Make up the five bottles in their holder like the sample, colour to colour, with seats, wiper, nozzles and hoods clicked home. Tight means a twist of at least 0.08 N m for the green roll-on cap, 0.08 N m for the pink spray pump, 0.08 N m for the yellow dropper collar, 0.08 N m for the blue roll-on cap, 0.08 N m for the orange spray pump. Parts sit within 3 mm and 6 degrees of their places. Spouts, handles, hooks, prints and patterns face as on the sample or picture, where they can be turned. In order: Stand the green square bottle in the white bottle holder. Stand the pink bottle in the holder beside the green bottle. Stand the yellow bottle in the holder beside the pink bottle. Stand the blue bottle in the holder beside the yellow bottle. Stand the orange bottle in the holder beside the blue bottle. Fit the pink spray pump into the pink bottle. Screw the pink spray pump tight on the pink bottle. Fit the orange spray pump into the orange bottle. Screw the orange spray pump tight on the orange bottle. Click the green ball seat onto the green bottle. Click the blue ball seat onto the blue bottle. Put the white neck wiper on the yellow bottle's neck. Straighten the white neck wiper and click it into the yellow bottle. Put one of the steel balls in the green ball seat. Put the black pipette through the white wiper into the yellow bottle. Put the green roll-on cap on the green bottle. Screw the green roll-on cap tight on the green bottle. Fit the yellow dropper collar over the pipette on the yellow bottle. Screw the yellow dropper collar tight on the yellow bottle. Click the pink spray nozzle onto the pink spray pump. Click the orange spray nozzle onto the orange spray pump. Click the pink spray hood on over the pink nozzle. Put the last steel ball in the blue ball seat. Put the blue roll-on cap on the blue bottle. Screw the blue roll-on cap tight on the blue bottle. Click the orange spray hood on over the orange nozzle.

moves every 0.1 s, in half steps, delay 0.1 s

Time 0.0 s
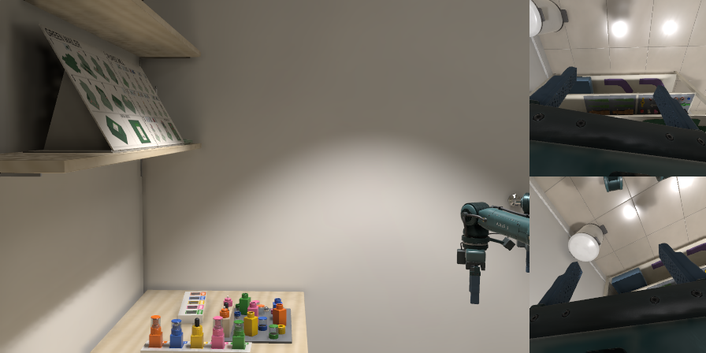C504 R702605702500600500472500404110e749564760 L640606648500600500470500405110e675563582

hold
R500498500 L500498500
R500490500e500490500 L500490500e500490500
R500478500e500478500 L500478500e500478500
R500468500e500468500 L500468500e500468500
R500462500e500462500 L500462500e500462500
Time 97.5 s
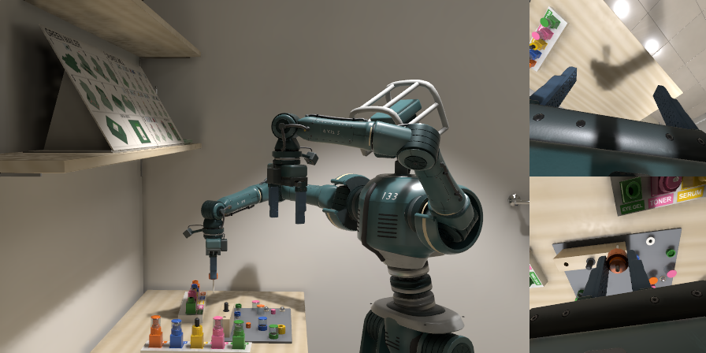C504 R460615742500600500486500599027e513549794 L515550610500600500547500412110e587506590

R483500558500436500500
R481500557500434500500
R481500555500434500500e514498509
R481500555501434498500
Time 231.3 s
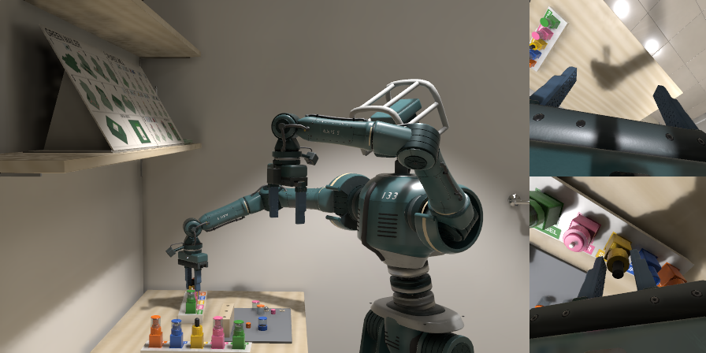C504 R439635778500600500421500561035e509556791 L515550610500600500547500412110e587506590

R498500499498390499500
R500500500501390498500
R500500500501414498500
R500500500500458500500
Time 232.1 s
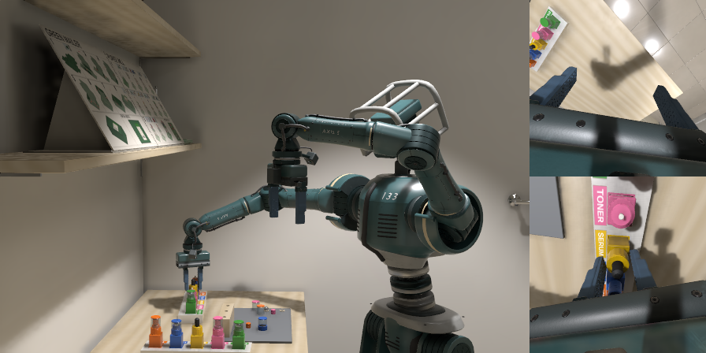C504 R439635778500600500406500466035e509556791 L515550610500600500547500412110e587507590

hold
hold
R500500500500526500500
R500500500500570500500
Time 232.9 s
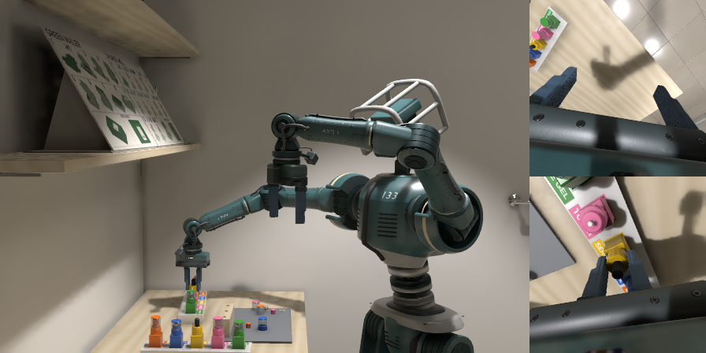C504 R439635778500600500404500529028e509555790 L515550610500600500547500412110e587506590

R499502502501610503500
R499502502501610503500
R499502502501610503500e496492499
R499502502502612501500
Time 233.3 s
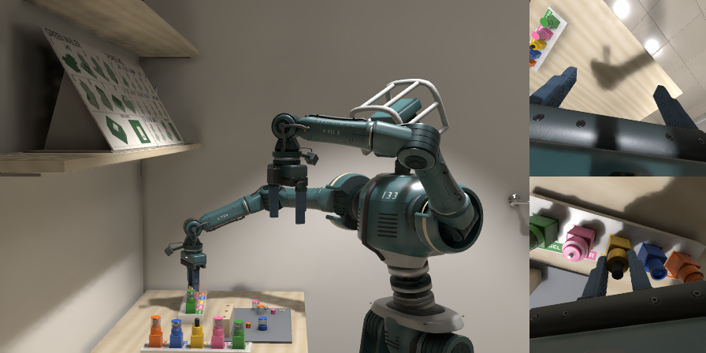C504 R439635778500600500457500590028e509556791 L515550610500600500547500412110e587506590

R499500502502610501500
R499500502502610501500
R499502502501612503500
R499500502501610503500
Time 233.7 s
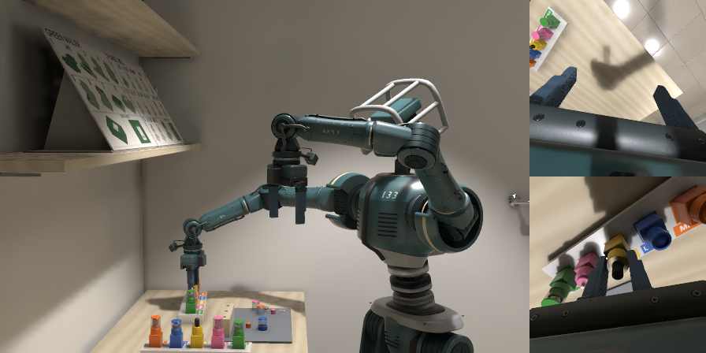C504 R439635778500600499538500593028e509555790 L515550610500600500547500412110e587506589

R499500502502610501500
R500502500502610501500
R500502500502610501500e497492497 Le499500502
R500500500501610503500
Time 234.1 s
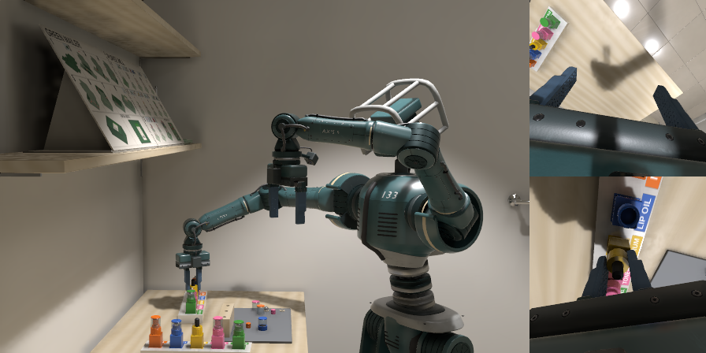C504 R439636778500600500594500535028e509555790 L515550610500600500547500412110e587506589

R500500500502612501500
R499502502502610501500
R499502502502610501500
R499500502501612503500
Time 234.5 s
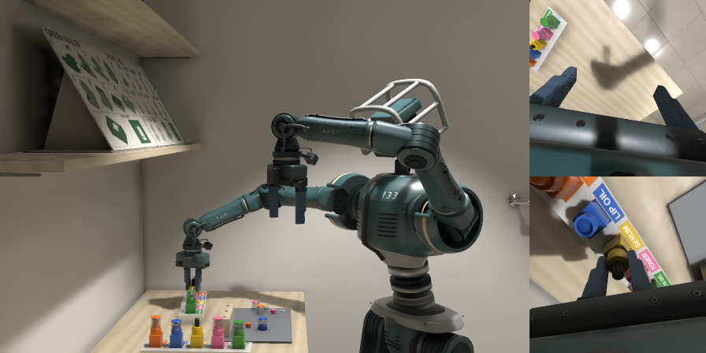C504 R439636778500600500589500455028e509554790 L515550610500600500547500412110e587506590

R499500502501586503500
R499500502500542500500
hold
R500500500
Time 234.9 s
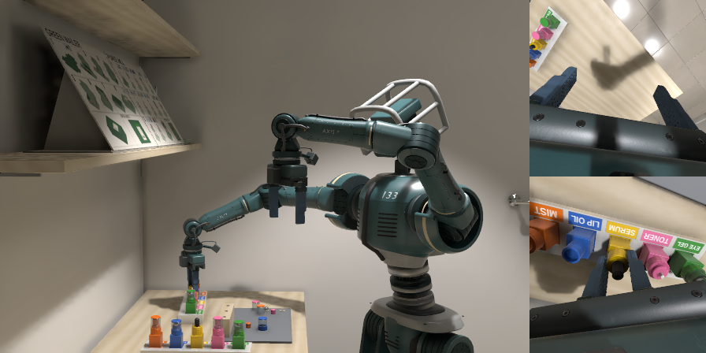C504 R439636778500600499548499412028e509554790 L515550610500600500547500412110e587506590

hold
R500500500502500501510
R500500500502500501508
R500500500
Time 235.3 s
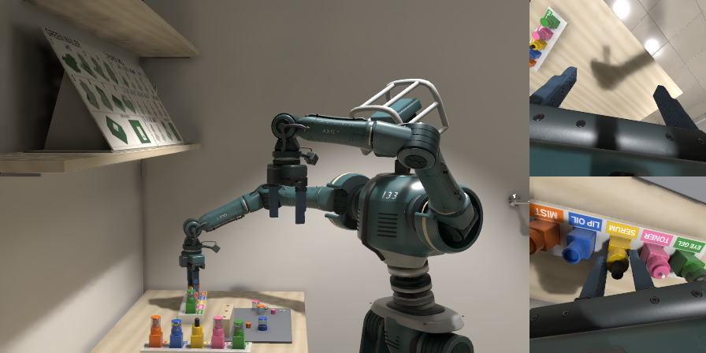C504 R439636778500600500547500412037e509554790 L515550610500600500547500412110e587506590

hold
R500500500498476499500e498496499
R500500500498436499500
R500500500500410500500
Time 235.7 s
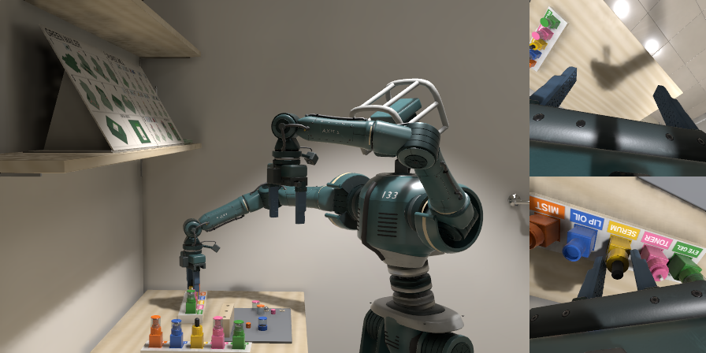C504 R439636778500600500559500419036e509554790 L515550610500600500547500412110e587506590

R500502500501400498500
R500500500501398498500
R501500498499398497500
R502500501499400497500
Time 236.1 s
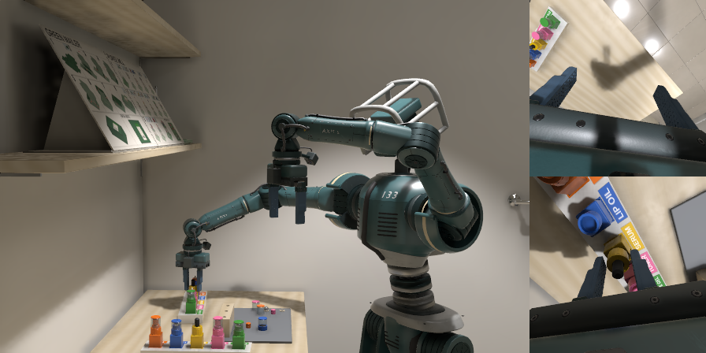C504 R439636778500600500598500481036e509554790 L515550610500600500547500412110e587506590

R500500500500400500500e498496499 Le499500502
R500500500500400500500
R498500499499398497500
R500500500499398497500
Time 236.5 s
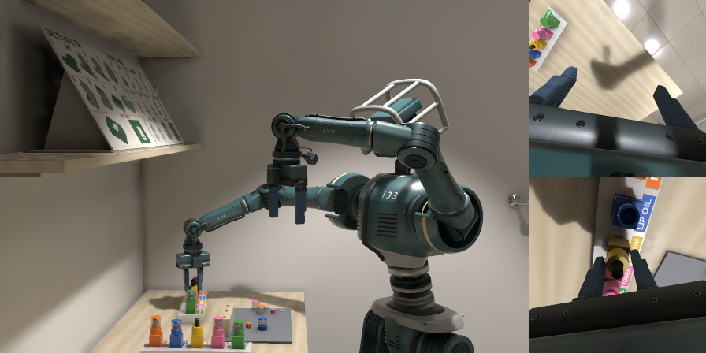C504 R439636778500600500584500554036e509554790 L515550610500600500547500412110e587506590

R500500500501400498500
R500500500500400500500
R500500500498398499500
R500500500499398497500
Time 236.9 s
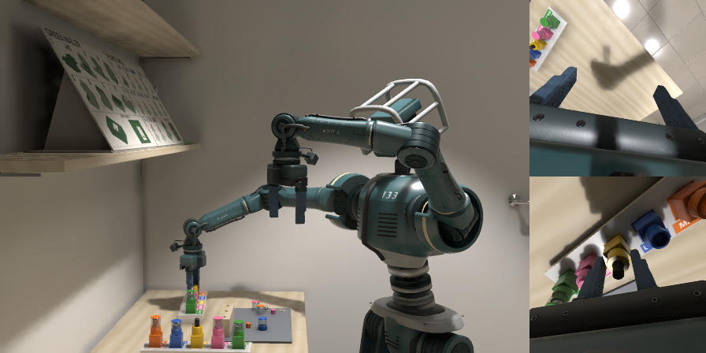C504 R439636778500600500524500597036e509555790 L515550610500600500547500412110e587506590

R500500500501398498500
R498500499500398500500
R500500500498400499500e500496500 Le499500502
R500500500499400497500
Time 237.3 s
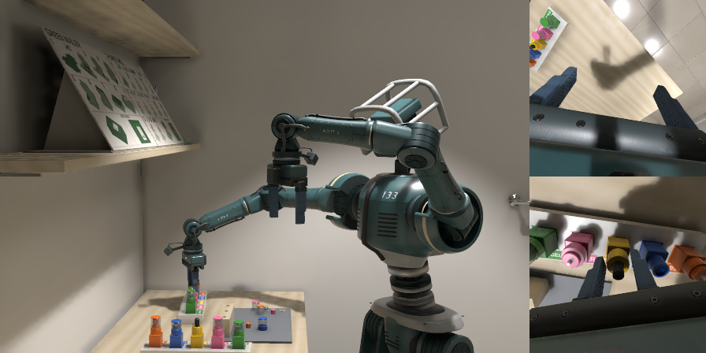C504 R439636778500600500450500587036e509556790 L515550610500600500547500412110e587506590

R500500500501400498500
R500500500501398498500
R500500500499398497500
R500500500498400499500
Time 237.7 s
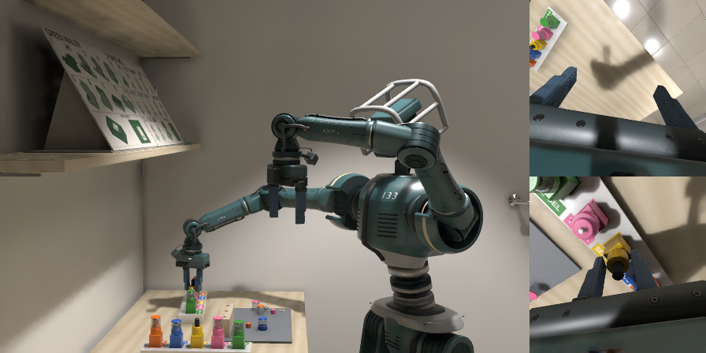C504 R439636778500600500404500529036e509556790 L515550610500600500547500412110e587506590

R500500500498398499500
R502500501501422498500
R500500500501462498500
hold
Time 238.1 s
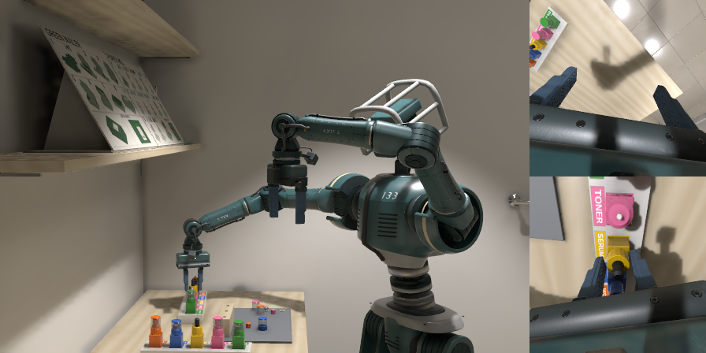C504 R439636778500600500406500467036e509556791 L515550610500600500547500412110e587506590

hold
R500500500500502500488
hold
hold
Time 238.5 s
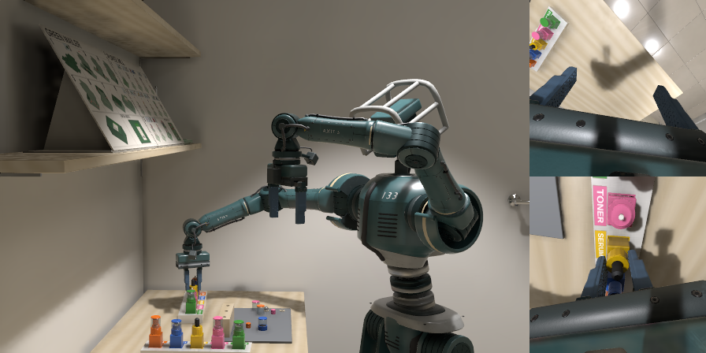C504 R439636778500600500406500466029e509557790 L515550610500600500547500412110e587506590

hold
R500500500499524502500
R500500500501566503495e499492502
R500500500501594503500
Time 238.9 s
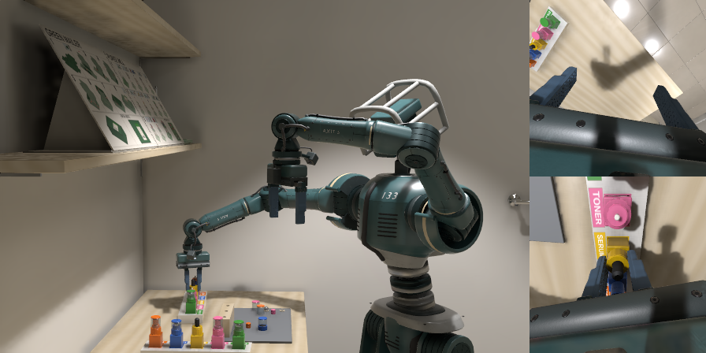C504 R439636778500600500402500479028e509557791 L515550610500600500547500412110e587506590

R500500500501604503500
R499500502499606502500
R499500502499608502500
R499502502502606501500
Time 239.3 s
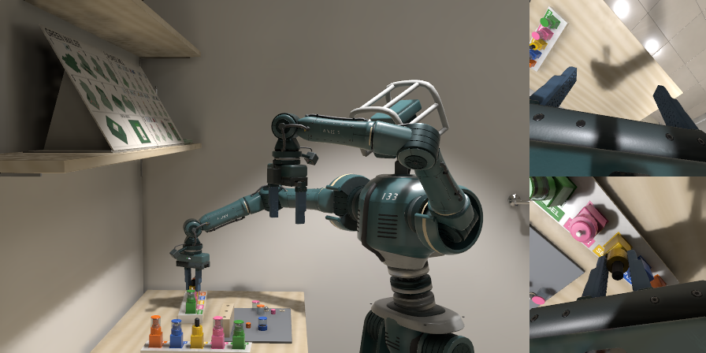C504 R439636778500600499416500554028e509556790 L515550610500600500547500412110e587506590

R499502502502606501500e497494497
R499500502501606503500
R499500502503606503500
R499500502504606501500
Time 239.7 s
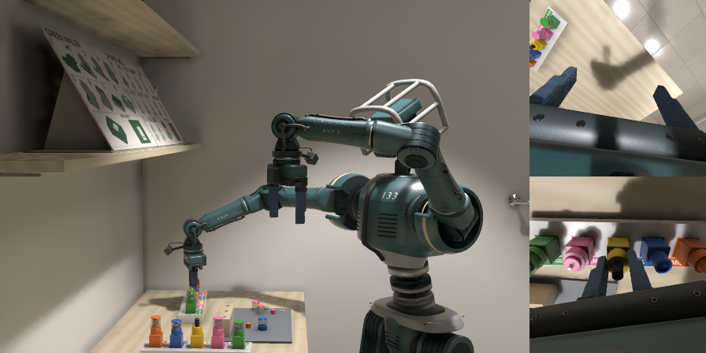C504 R439636778500600499480501598028e509555790 L515550610500600500547500412110e587506590

R499500502502606501500
R499502502501606503500
R499502502501606503500e498492499
R499500502502608501500 Le499506497
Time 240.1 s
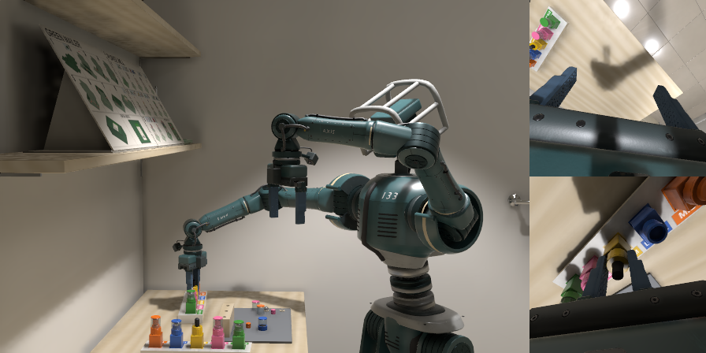C504 R439636778500600499556501583028e509555790 L515550610500600500547500412110e587506590

R500500500502606501500
R500500500502606501500
R502502501502608501500
R502502501502606501500
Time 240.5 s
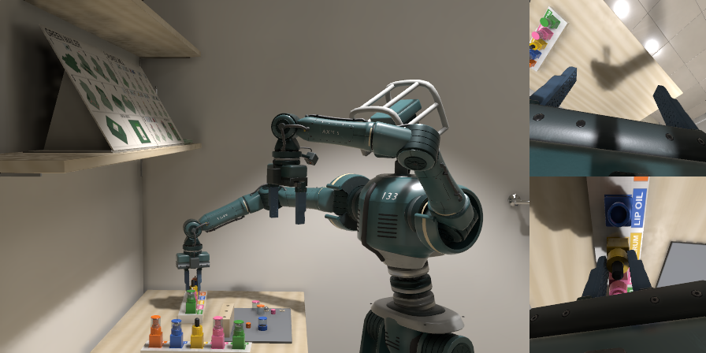C504 R439636778500600500598500518028e509555790 L515550610500600500547500412110e586507590

R500500500501606503500e498494499
R499500502499598502500
R500500500500580500500
R500500500502566501500
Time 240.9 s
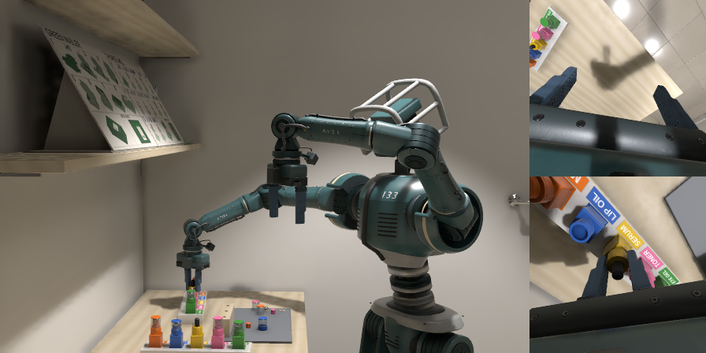C504 R439636778500600500584500446028e509554790 L515550610500600500547500412110e586506590

R500500500502556501500
R500500500500548500500
R499500502499544502500
R500500500499532502500
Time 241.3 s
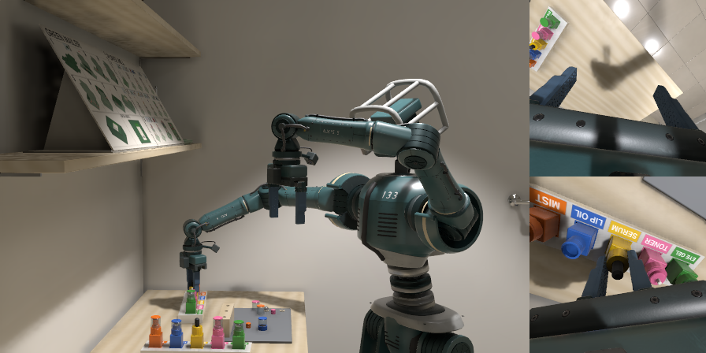C504 R439636778500600500557500418028e508554789 L515550610500600500547500412110e587506589

hold
R498500499
hold
hold
R498500499500502500510
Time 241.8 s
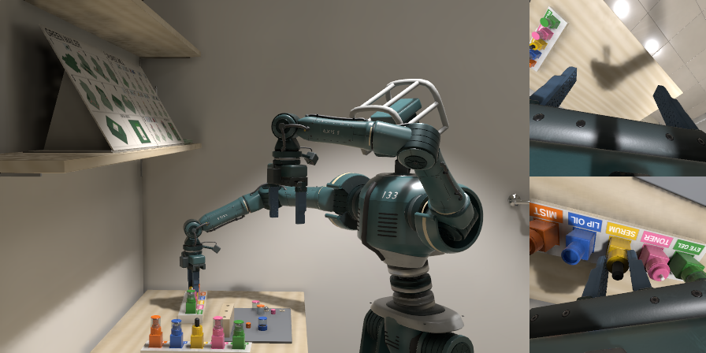C504 R440636778500600500549500413028e509554790 L515550610500600500547500412110e587506589

hold
hold
hold
R499484502
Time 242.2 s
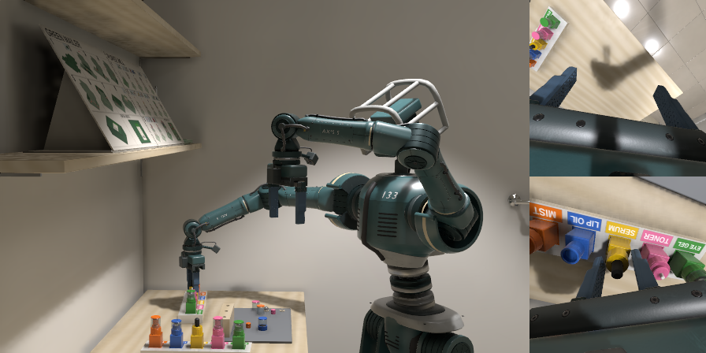C504 R439636778500600500548500412038e508554789 L515550610500600500547500412110e587506589

R499454502
R517438496500496500490
R548444486500490500500
R570466484500474500500
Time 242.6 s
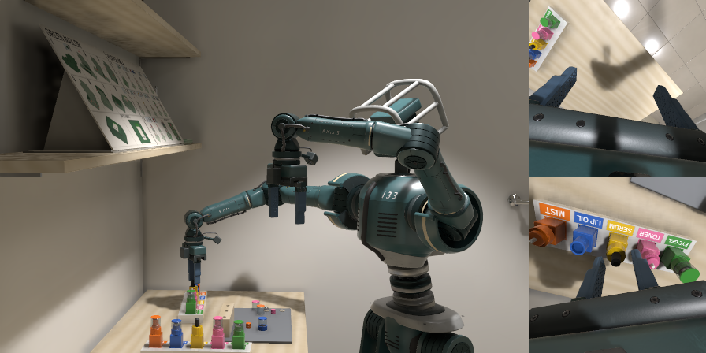C504 R442627778500600500550500414038e511552793 L515550610500600500547500412110e587506589

R577492484501452498500
R575508483499440497500
R571512482499436497500
R570514484499436497500
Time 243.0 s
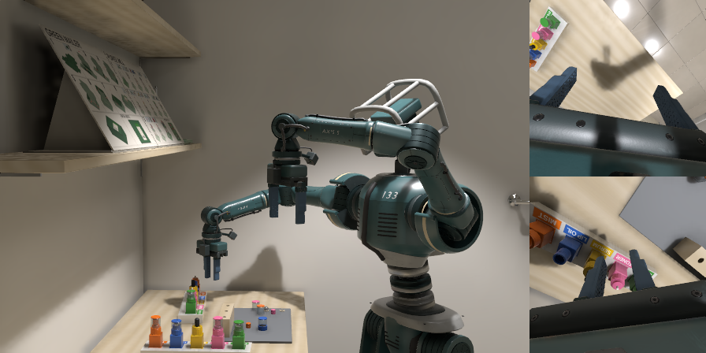C504 R458625774499600500578500437029e524553804 L515550610500600500547500412110e586506590

R570518484499436497500e548522525
R568518485498436499500e547524522
R566518484500436500500e547520522
R566516484501436498500e544514519
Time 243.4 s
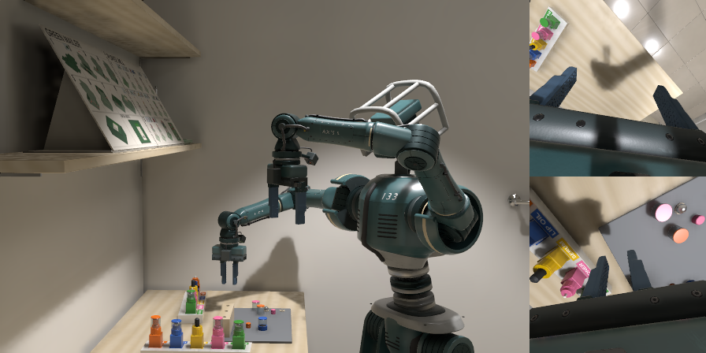C504 R473628771499600500598501481028e535558810 L515550610500600500547500412110e586507590

R570518486501436498500e545514517
R568518485499436497500e542514514
R568520485499436497500e541514511
R568522485499436497500
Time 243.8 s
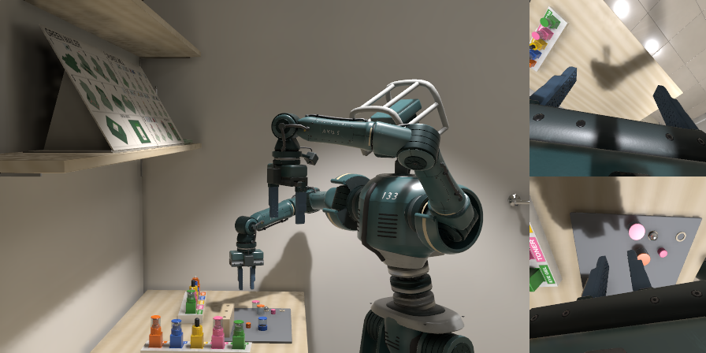C504 R488632768500600500596500530028e544561814 L515550610500600500547500412110e586506590

R566522484500436500500
R566528484500442500500
R566532484498454499500
R555536489499470497500e507480503
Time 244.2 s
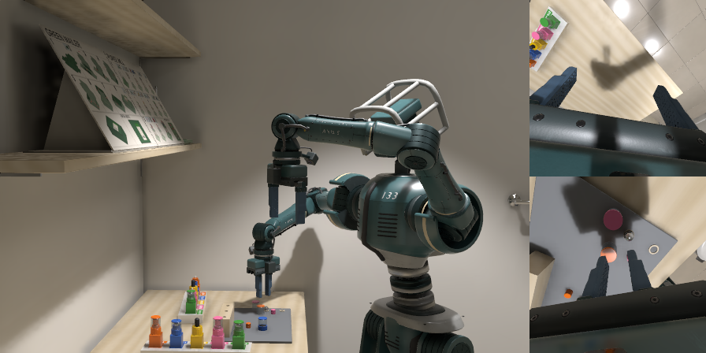C504 R503638764500600500573500568028e552561816 L515550610500600500547500412110e586506590

R536536494501486498500e489474500
R517528496500496500500e484482498
hold
hold
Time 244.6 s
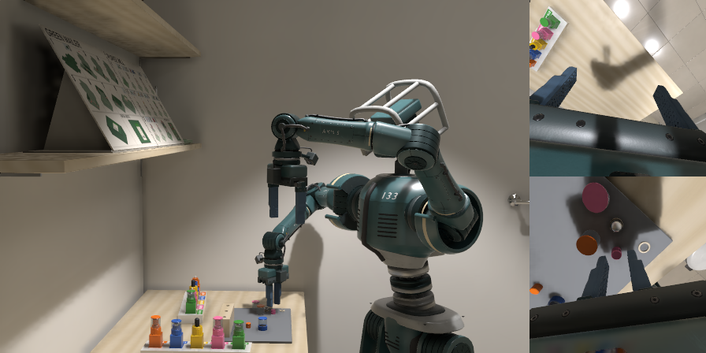C504 R510645763500600500565500576028e552557816 L515550610500600500547500412110e587506590

hold
hold
R498516499500490500500e482494496
R498528499500482500500e467486492
R498528499500486500500e467486492
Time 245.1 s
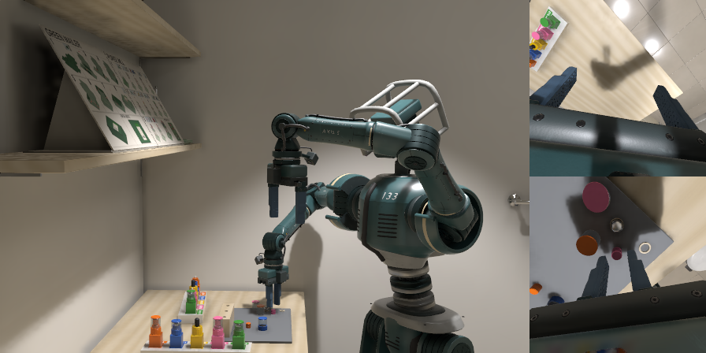C504 R509646763500600500564500577028e551557816 L515550610500600500547500412110e586506590

R498522499500496500472
hold
hold
R502500501
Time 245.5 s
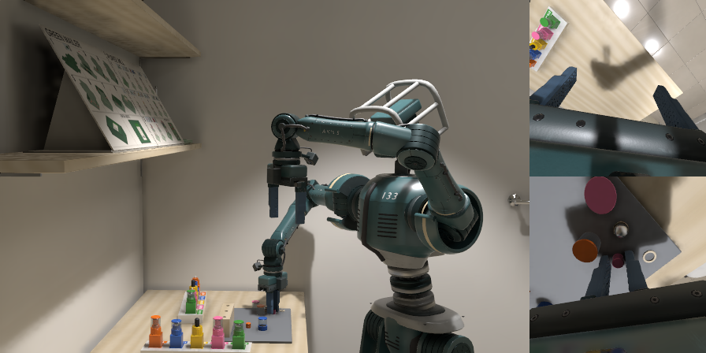C504 R509651762500600500559500581017e545555814 L515550610500600500547500412110e586506590

hold
hold
R500496500
R496474499
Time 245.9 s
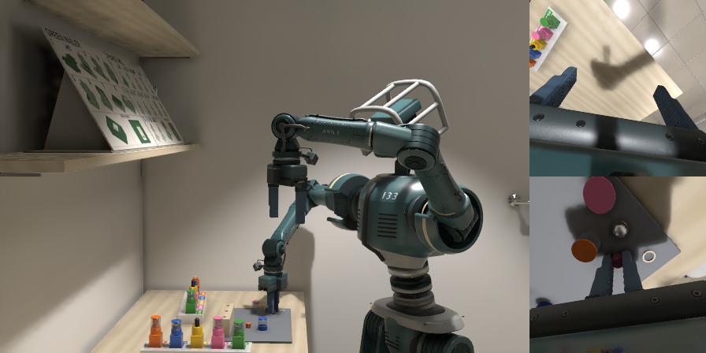C504 R509651763500600500559500581014e546555814 L515550610500600500547500412110e586506590

R490450498500502500500
R470434499500514500500
R448432502500528500500
R425448501500544500500
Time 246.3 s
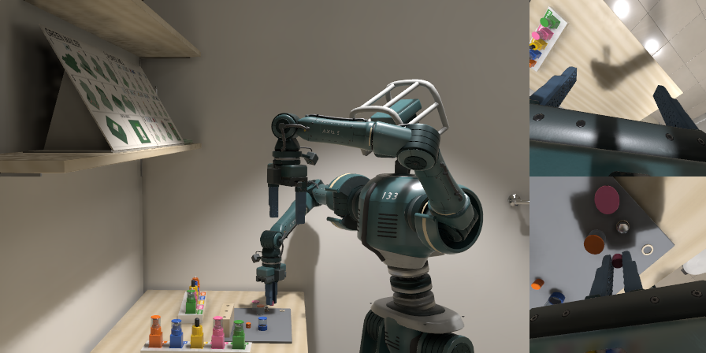C504 R506641762500600500562500578014e549554815 L515550610500600500547500412110e586506590

R412468501500556500500
R406476501500560500500
R403478502502562501500
R405478503501562503500
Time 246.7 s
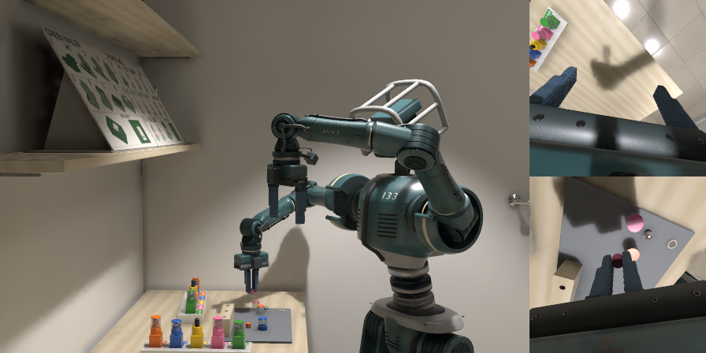C504 R488632763500600500587500549014e540555812 L515550610500600500547500412110e586506590

R408478501501560503500
R407476503501562503500
R407478503502562501500
R408478501500560500500
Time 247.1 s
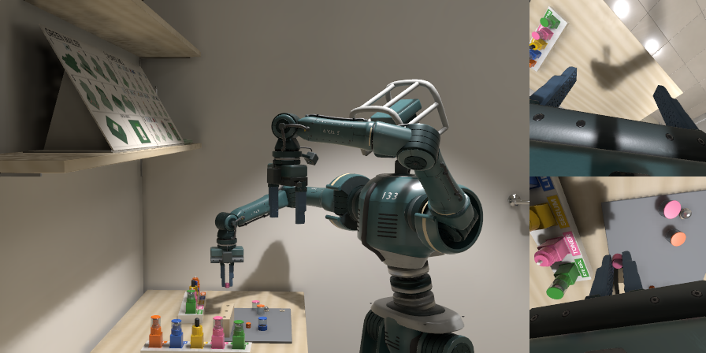C504 R468627763500600500600500504014e527555806 L515550610500600500547500412110e587506590

R408478501499558502500e441490452 Le500500500
R414480502501544503500
R426486502501528503500
R450506502502514501500
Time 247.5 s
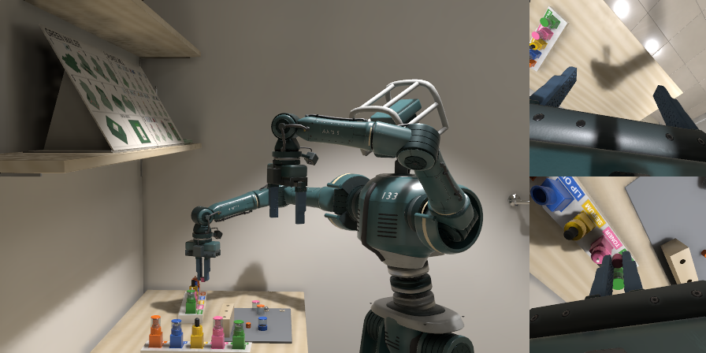C504 R448622763500600500593499464014e514553796 L515550610500600500547500412110e587506590

R471518502
R489516502
R497506501499500502500
R500500500
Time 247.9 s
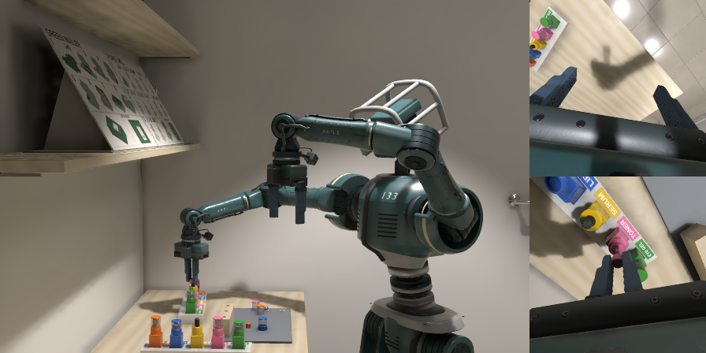C504 R440624764500600500591500458014e509554790 L515550610500600500547500412110e587506590

hold
hold
R501504503
R502510505500502500500
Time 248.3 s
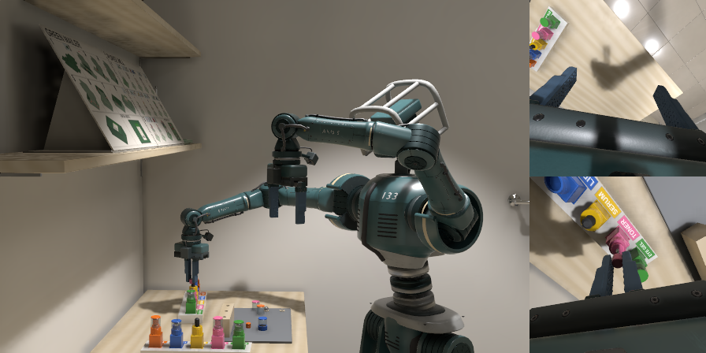C504 R440624764500600500591500458014e509554790 L515550610500600500547500412110e587506590

R501514503
R500514500
R500512500
R500508500
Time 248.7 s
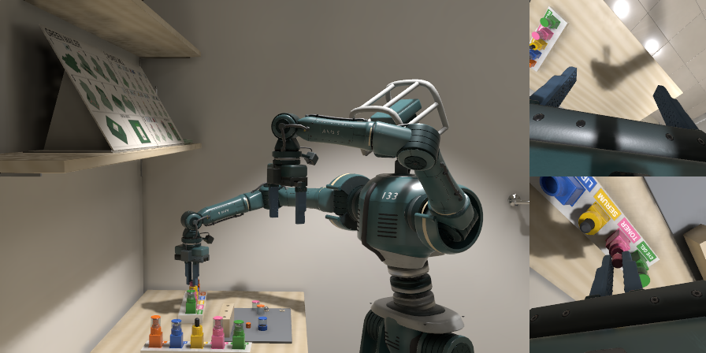C504 R440627764500600500590500457014e509554790 L515550610500600500547500412110e586506590

R500506500
R500506500
hold
R500506500
hold
